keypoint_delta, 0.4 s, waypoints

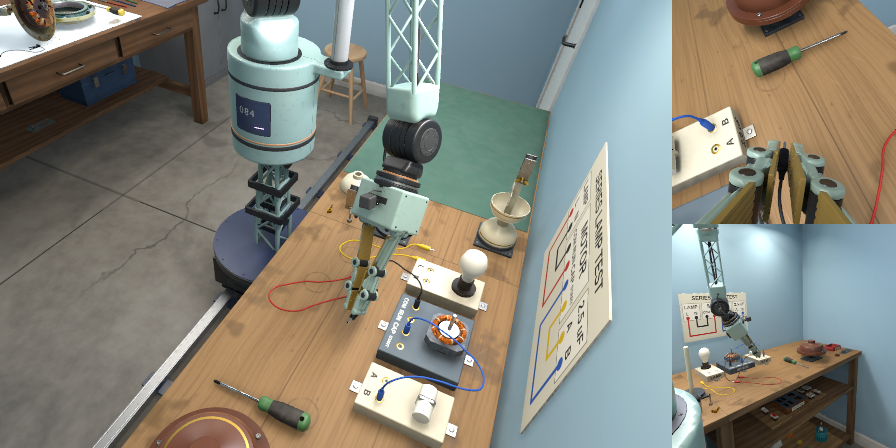R 113 727 601, -23 82 -53, -59 32 74, 11. Base. Camera 840, 6 66 75, 100 -10 0

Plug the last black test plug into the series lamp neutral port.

R513448557558531549586525540 B500500500
